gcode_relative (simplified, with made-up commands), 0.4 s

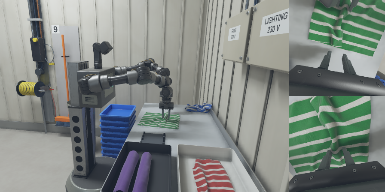R 598 -19 32, 0 0 -100, 100 -6 0, 36. L 590 150 77, 0 -21 -98, -100 1 0, 35. Base. Camera 609 -1401 558, -13 96 -25, 99 14 1

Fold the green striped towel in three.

T1 G91 G1 X0.1 Y-0.4 Z-15.9
